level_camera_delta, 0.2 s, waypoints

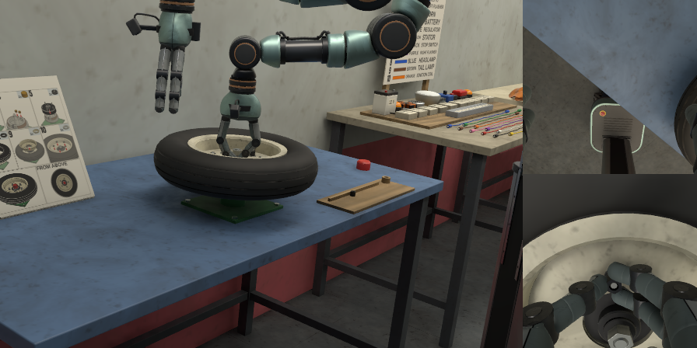R -20 389 1517, 0 100 0, -99 1 10, 0, tips 0 -9 146, 12 6 146, -12 9 146. L -138 213 1211, 0 100 0, -1 0 100, 126, tips 0 75 145, 12 -74 147, -12 -74 147. Base. Camera 528, 2 27 96, 100 -9 0

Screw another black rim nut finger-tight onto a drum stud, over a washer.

R499501499500560500501t500511495i500492497m500492497 L500500500 B500500500
